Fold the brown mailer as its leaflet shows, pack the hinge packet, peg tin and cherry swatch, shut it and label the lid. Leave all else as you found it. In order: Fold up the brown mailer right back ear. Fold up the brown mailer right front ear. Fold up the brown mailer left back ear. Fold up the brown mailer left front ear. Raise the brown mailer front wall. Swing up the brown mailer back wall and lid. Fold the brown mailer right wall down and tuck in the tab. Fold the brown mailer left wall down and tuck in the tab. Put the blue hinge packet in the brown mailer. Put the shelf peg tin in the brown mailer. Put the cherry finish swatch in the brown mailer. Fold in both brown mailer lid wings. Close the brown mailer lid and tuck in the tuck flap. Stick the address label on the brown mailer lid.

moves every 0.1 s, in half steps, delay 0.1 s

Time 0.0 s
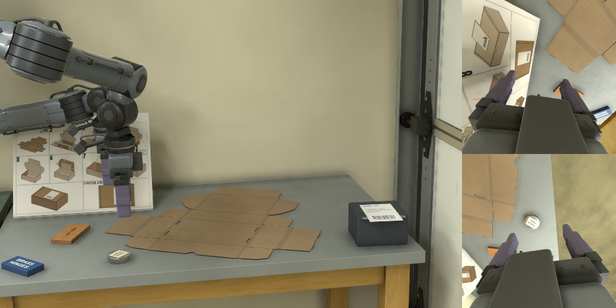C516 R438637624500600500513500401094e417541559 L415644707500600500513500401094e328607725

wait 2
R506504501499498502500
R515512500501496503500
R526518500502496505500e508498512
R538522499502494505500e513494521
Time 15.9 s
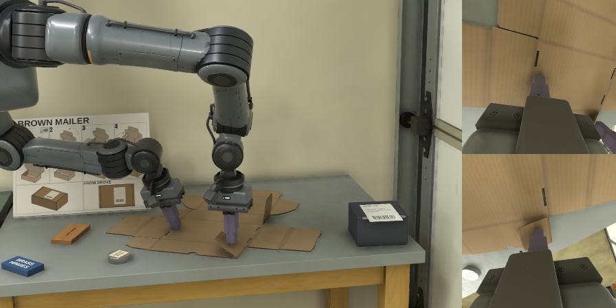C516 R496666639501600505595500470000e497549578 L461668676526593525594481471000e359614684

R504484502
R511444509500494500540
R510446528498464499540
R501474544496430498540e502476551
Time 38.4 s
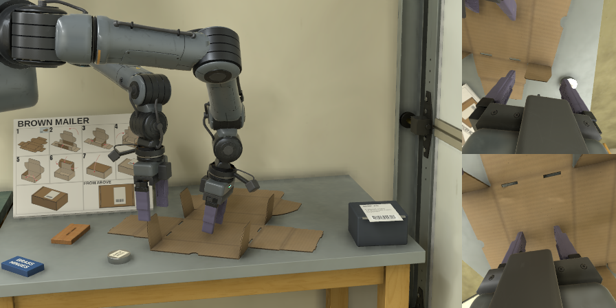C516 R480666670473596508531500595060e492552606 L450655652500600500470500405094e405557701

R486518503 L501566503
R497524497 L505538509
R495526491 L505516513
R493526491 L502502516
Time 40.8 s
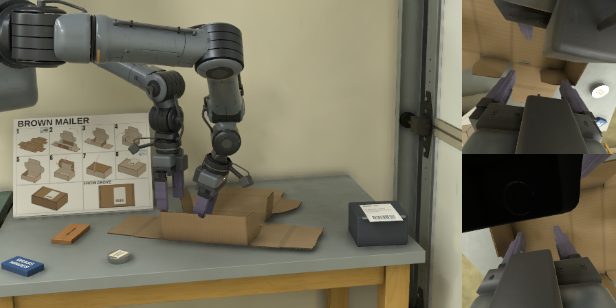C516 R478654670469595510530499595060e495545601 L458652678500600498470498405094e400552712

R478430439
R473468421
R477506436e507494449
R485536463
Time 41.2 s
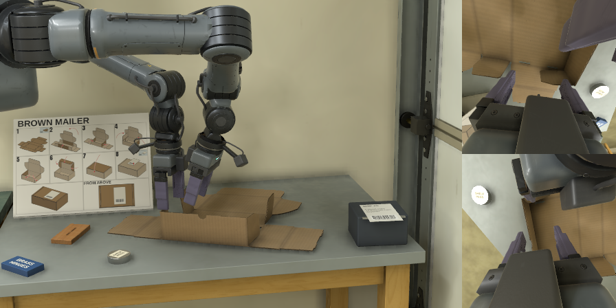C516 R474645656469595510530499595060e498539586 L458652678500600498470498405093e400552712

R494562489
R499582502
R503586519 L494516499
R506576527
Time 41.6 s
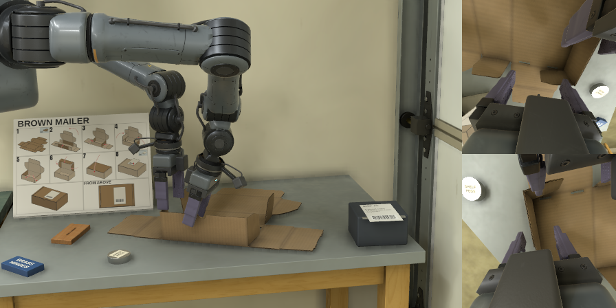C516 R473661657469595510530500595060e496548591 L458652678500600498470498405093e400552712

R504552521
R502532510
R496526498
R491526492e497510507 L493512497
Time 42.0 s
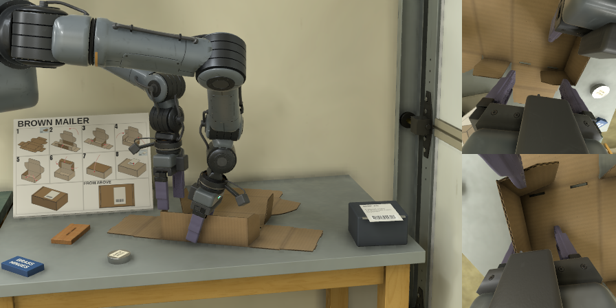C516 R475668660469595510530499595059e495553596 L458652678500600498470498405093e400552712

R489526491 L493492497
L496472505
L510472539
L521486574
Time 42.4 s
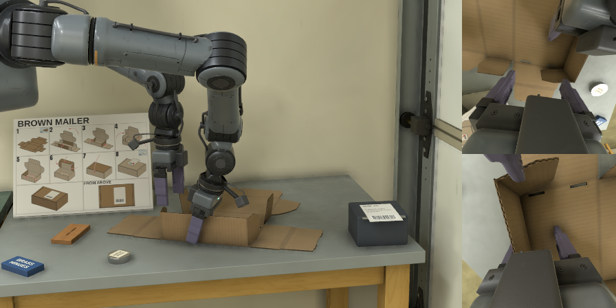C516 R475669660470595513530496595060e495553595 L459648681500600500470500405094e400550713

R489524491 L524496591e499484508
L523500588
L520506576
L514518558
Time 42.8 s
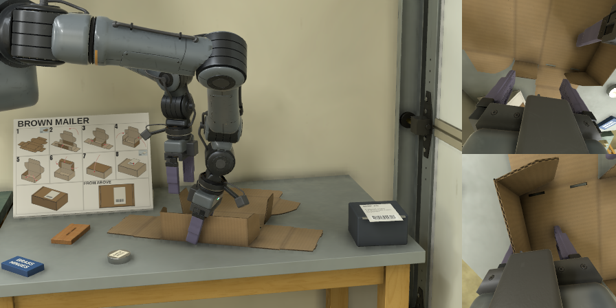C516 R475669660470595513530496595060e495553595 L465648699500600500470500405094e400548714

L506540533
L498562510
L494568498
L493560495
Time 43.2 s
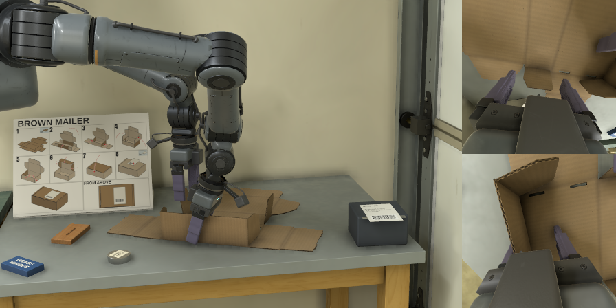C516 R475669660470595513530496595060e495553595 L466659704500600500470500405094e401556709

L493538491
L490518487
L493502486
L491490485
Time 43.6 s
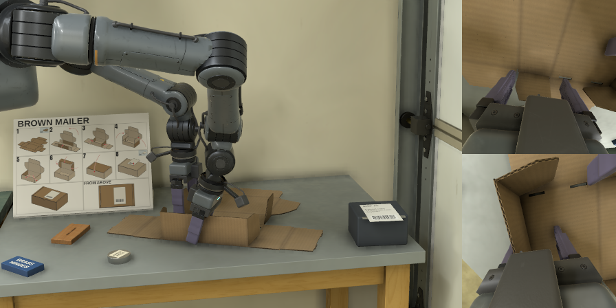C516 R475669660470595513530496595060e495553595 L466664701500600500470500405094e401559707

L487472479
L484460467
L480462455
L479470448e499476513
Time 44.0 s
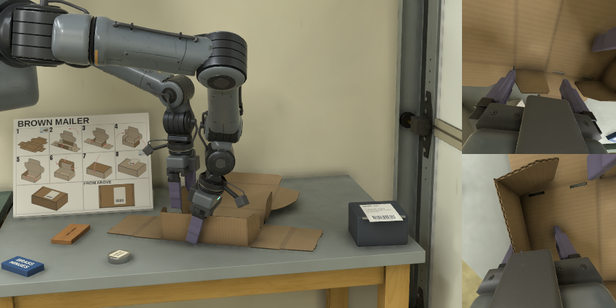C516 R475669660470595513530496595059e495553594 L464656697501600502470502405094e400554712

L476480440
L473488436
L473498436
L473506441495500502480
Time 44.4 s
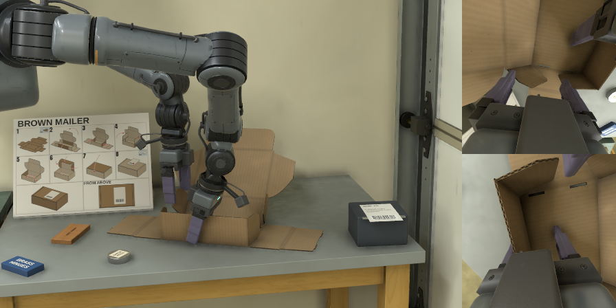C516 R475669660470595513530496595059e495553594 L461651687501600503470503405094e400551713

L479510448497500501500
L482508455499500502500
L488510471
L492514483
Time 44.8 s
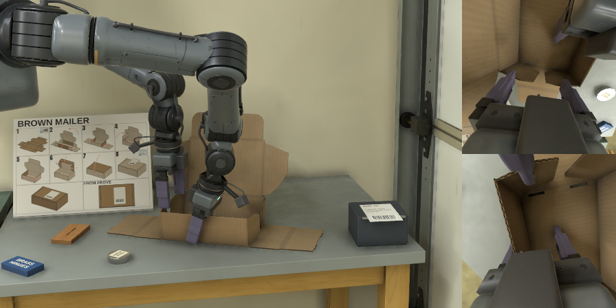C516 R475669660470595513530496595060e495553595 L459651679502600504470504405093e401551711

L493516491
L493518491
L498516495
L503516493
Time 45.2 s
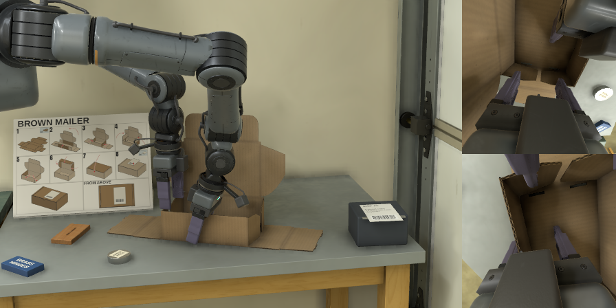C516 R475669660470595513530496595059e495553595 L459652678501600503470503405074e401552710

L515518489
L521522487
L515524489
L505528493
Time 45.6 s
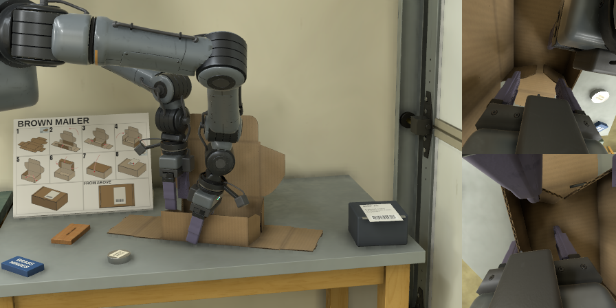C516 R475669660470595513530496595059e495553595 L463653676500600501469501405074e404553705

hold
hold
L496526500
hold
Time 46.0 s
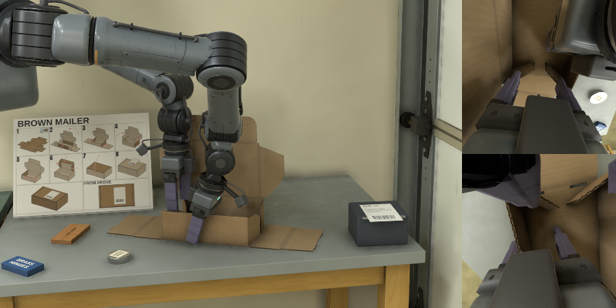C516 R475669660470595513530496595059e495553595 L464653676500600501469501405074e404553705

hold
L493526501
R491516490 L488526502
R510470487
R532416485
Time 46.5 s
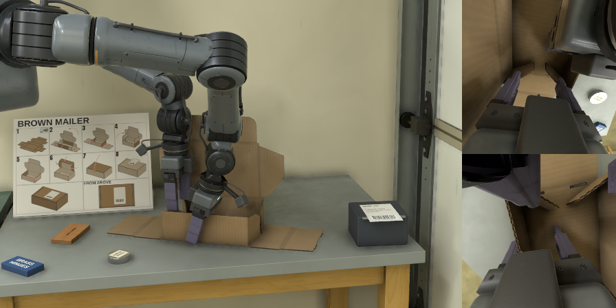C516 R475667659470595512530498595060e495551594 L463653676501600500470501405074e403553706

R547384487
R551394482497502501460
R573436477496518500460e505456467
R602474476496536500460
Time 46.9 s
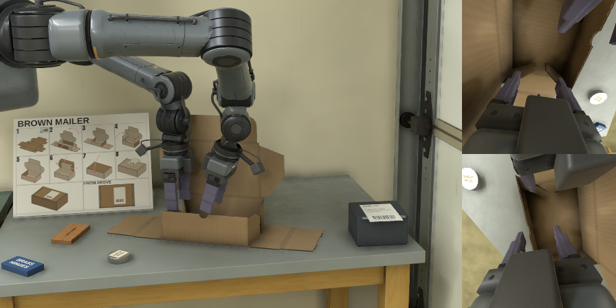C516 R489646656471595512536500593060e498539585 L463653676501600501470501405074e403553706

R612492476494560499500
R610496477493578497500
R608496476493586495460
R610496477493586495465
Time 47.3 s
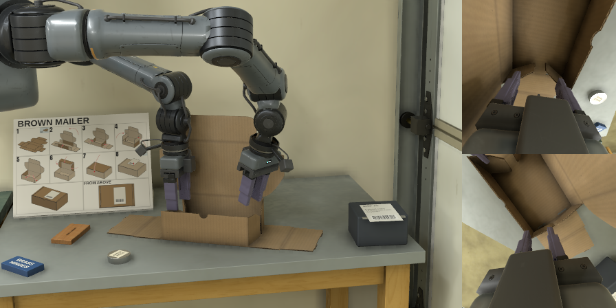C516 R514644651481596521579503562020e498540578 L463653676501600501470501405074e403553706

R610504482493586497500e496510494
R609516488494586498500e498516514
R606528495493586495500
R601542497493582495500
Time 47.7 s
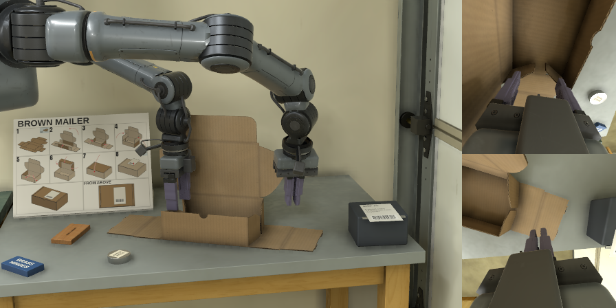C516 R539646648498597523600502500000e497544581 L463653676501600501470501405074e403553706

R580572501494558498500
R554590501496532498500
R523564503499512497500
R504526500
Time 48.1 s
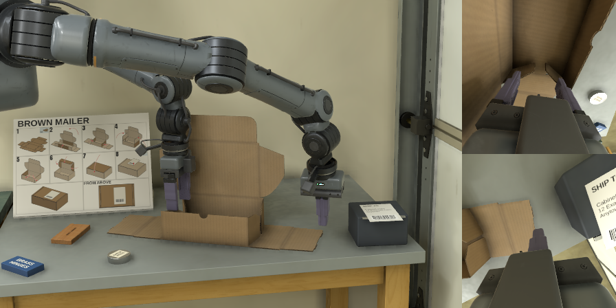C516 R552660649506598520596501471000e494557596 L463653676501600501470501405074e403553706

hold
R496504500500500500500
hold
hold
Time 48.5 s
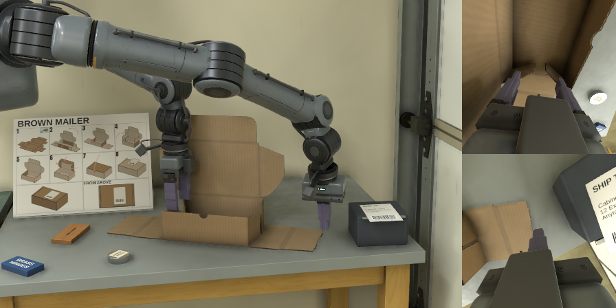C516 R552661649506598520596500471000e494557596 L463653676501600501470501405074e403553706

hold
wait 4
R494530498
R494556499
R491550501
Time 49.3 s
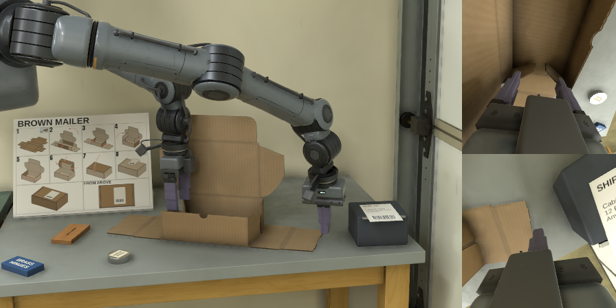C516 R552667649506598520596500471000e492561600 L463653676501600501470501405074e403553706

R493526501
R487512499
R480506502
R477504503
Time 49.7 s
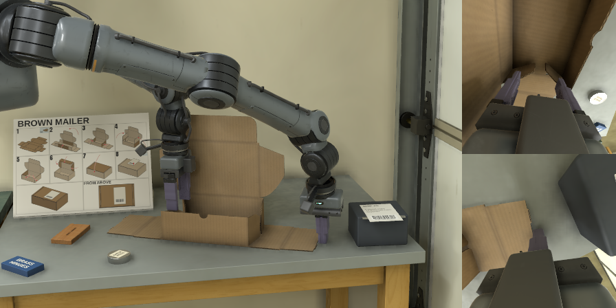C516 R551669649507598520596499470000e491563599 L463653676501600501470501405074e403553706

R481500503
R484492502
R484484502
R479476504
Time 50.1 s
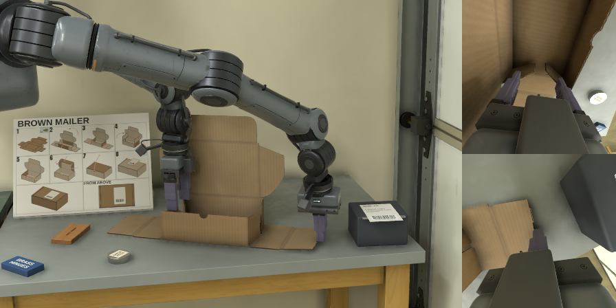C516 R550667649507598520595499470000e493561596 L463653676501600501470501405074e403553706

R476472505
R472472505e513470475
R468474508
R466478507
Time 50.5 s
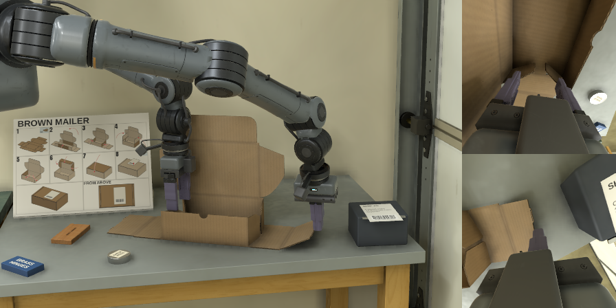C516 R548660650508598519595498470000e495555591 L463653676501600501470501405074e403553706

R469484506
R494506499
R517528492
R514526493
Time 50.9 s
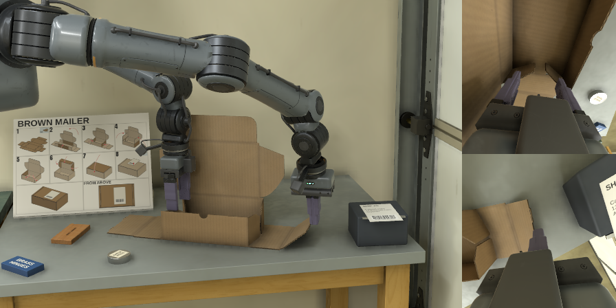C516 R548660650507598520596499471000e495555592 L463653676501600501470501405074e403553706

hold
hold
R496502498
hold
hold
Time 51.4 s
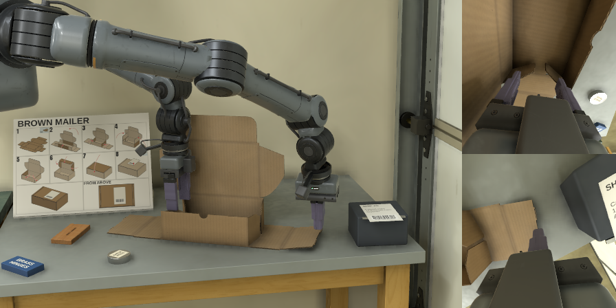C516 R549661650506598520596500471000e495556593 L463653676501600501470501405074e403553706

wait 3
R507526494
R517548490
R509546493
R499530497
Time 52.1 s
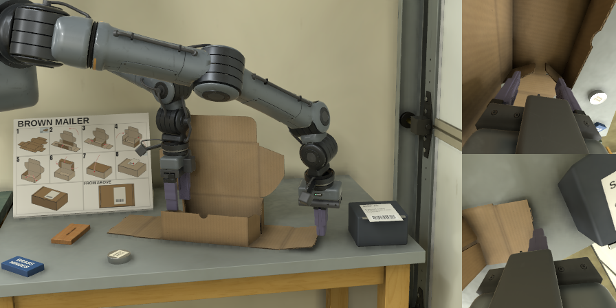C516 R551667649506598520596500471000e491562600 L463653676501600501470501405074e403553706

R492516499
R487506501
R484500502
R481494503
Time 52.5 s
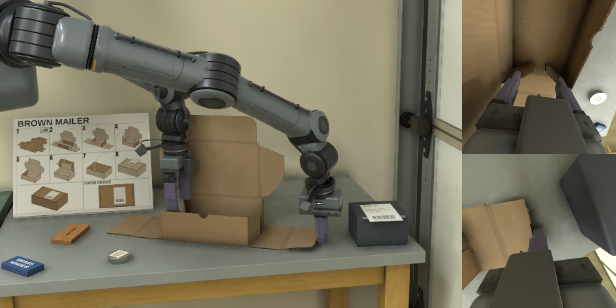C516 R550669649506598520596500471000e492562599 L463653676501600501470501405074e403553706

R481484503
R481480503
R477476503
R471472507
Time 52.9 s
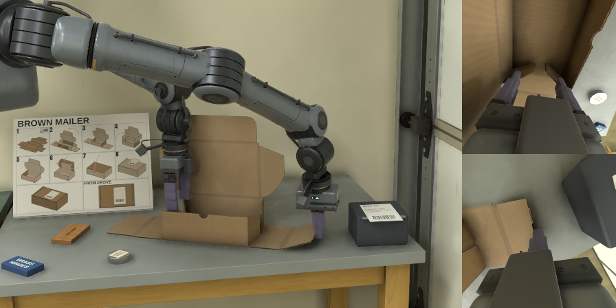C516 R549665650507598520596499470000e494558593 L463653676501600501470501405074e403553706

R461470510
R454470511
R444476513e510474472
R439488515
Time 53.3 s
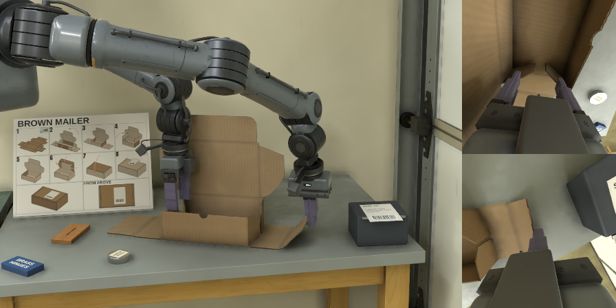C516 R543657651507598520596499470000e496552586 L463653676501600501470501405074e403553706

R439504515
R451516512
R474534504
R492550499
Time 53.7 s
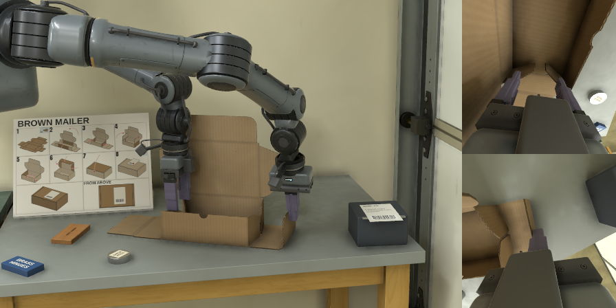C516 R533658655506598520596500471000e496553585 L463653676501600501470501405074e403553706

R500560496
R501552498
R499530497
R494514498
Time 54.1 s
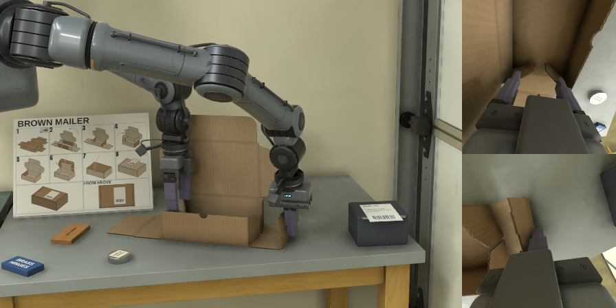C516 R534668654506598520596500471000e494559589 L463653676501600501470501405074e403553706

hold
hold
hold
R490506498
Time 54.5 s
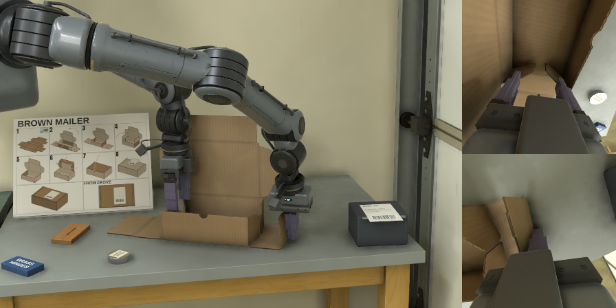C516 R534668654506598520596500471000e494559589 L463653676501600501470501405074e403553706

R486508498
R486504498
R484496496
R483482495
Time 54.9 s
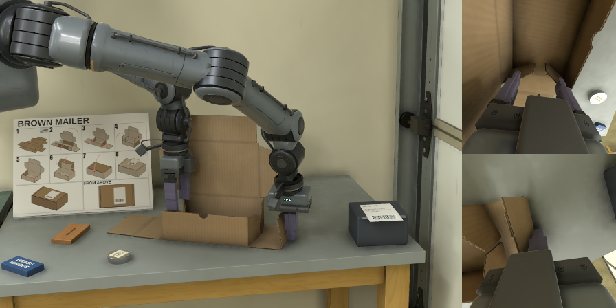C516 R533668654507598520596499471000e495559587 L463653676501600501470501405074e403553706

R480468496
R472462499
R465460500499500502520
R467460501e507472483
